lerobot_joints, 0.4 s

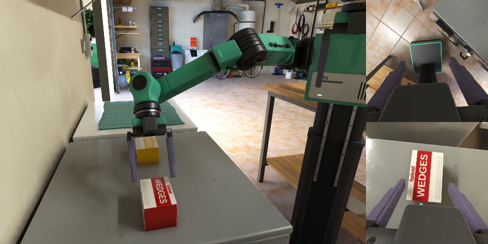R joints 99 13 129 58 92 75 62, 603 -385 934, 41 41 -82, 71 -70 0, 80. L joints 125 14 -88 95 125 -96 84, 388 -41 1154, 0 0 -100, 0 -100 0, 80. Torso joints 773. Camera 987 -75 1240, -81 -48 -33, -52 86 1
{"right_j1.pos": 99.0, "right_j2.pos": 13.4, "right_j3.pos": 129.3, "right_j4.pos": 57.7, "right_j5.pos": 92.5, "right_j6.pos": 75.2, "right_j7.pos": 61.8, "right_grip.pos": 100, "left_j1.pos": 124.8, "left_j2.pos": 14.0, "left_j3.pos": -88.5, "left_j4.pos": 95.4, "left_j5.pos": 124.6, "left_j6.pos": -96.2, "left_j7.pos": 83.7, "left_grip.pos": 100, "t1.pos": 773.1}

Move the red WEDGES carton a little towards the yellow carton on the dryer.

{"right_j1.pos": 98.8, "right_j2.pos": 13.0, "right_j3.pos": 129.6, "right_j4.pos": 57.9, "right_j5.pos": 92.7, "right_j6.pos": 74.7, "right_j7.pos": 61.8, "right_grip.pos": 100, "left_j1.pos": 124.8, "left_j2.pos": 14.0, "left_j3.pos": -88.5, "left_j4.pos": 95.3, "left_j5.pos": 124.6, "left_j6.pos": -96.2, "left_j7.pos": 83.7, "left_grip.pos": 100, "t1.pos": 773.1}
